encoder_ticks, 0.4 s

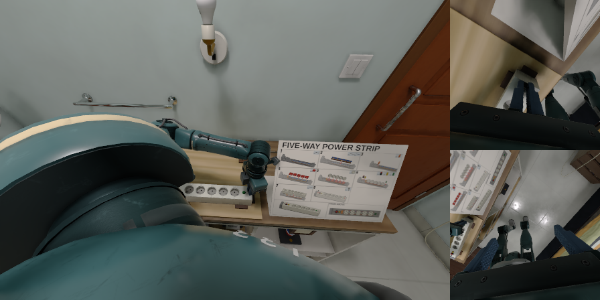R joints 134 48 -104 111 -57 98 -118, 367 -196 437, 0 0 -100, 0 -100 0, 110. L joints 43 52 -66 116 59 -89 30, 367 217 76, 0 0 -100, -48 -88 0, 8. Torso joints 450. Base. Head 47 45. Camera 85 60 601, 48 52 -70, 73 -68 0
3570,2600,863,3316,1404,3160,702,110,2537,2643,1300,3372,2722,1037,2385,8,450,0,0,2048,2585,2555

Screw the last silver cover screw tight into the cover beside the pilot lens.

3570,2599,863,3315,1405,3161,702,110,2594,2657,1221,3385,2736,1072,1792,0,450,0,0,2048,2585,2555
